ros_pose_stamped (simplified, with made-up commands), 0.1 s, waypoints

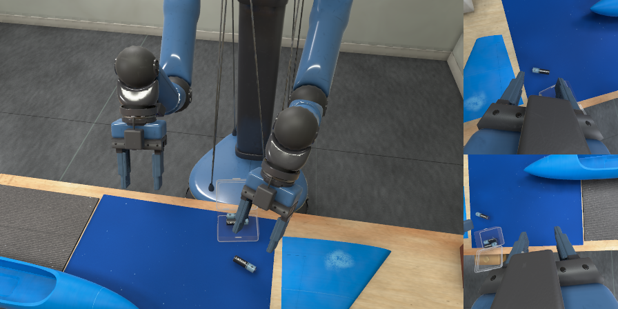R 712 -161 129, 53 5 -85, 11 -99 0, 55. L 769 77 83, 48 -21 -85, -41 -91 0, 65. Camera 1119 84 702, -66 -10 -74, -16 99 0
right_pose: {position: {x: 0.7117, y: -0.1612, z: 0.1290}, orientation: {x: -0.960, y: -0.051, z: -0.274, w: 0.013}}
right_gripper: {position: 0.0545}
left_pose: {position: {x: 0.7690, y: 0.0770, z: 0.0832}, orientation: {x: 0.941, y: -0.199, z: 0.269, w: 0.057}}
left_gripper: {position: 0.0650}

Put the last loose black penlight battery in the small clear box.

right_pose: {position: {x: 0.7115, y: -0.1643, z: 0.1292}, orientation: {x: -0.960, y: -0.054, z: -0.274, w: 0.017}}
left_pose: {position: {x: 0.7695, y: 0.0744, z: 0.0815}, orientation: {x: 0.940, y: -0.201, z: 0.271, w: 0.058}}
